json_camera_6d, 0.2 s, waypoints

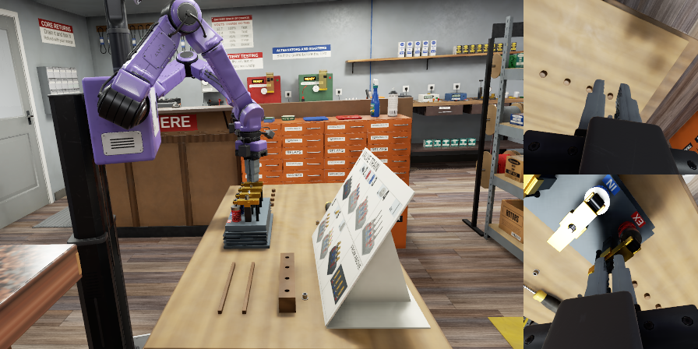R -29 11 1238, 5 97 25, -82 -10 57, 9. L -78 -91 1511, 5 97 24, -13 -24 96, 17. Base. Camera 474, -5 -97 -25
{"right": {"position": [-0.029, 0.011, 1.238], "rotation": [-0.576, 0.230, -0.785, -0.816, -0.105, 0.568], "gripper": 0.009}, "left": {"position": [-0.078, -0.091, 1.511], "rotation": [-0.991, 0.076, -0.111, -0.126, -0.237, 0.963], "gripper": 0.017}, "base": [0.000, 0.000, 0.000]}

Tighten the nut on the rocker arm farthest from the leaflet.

{"right": {"position": [-0.029, 0.011, 1.238], "rotation": [-0.575, 0.229, -0.786, -0.817, -0.104, 0.567], "gripper": 0.024}, "left": {"position": [-0.078, -0.091, 1.511], "rotation": [-0.991, 0.076, -0.111, -0.126, -0.237, 0.963], "gripper": 0.017}, "base": [0.000, 0.000, 0.000]}
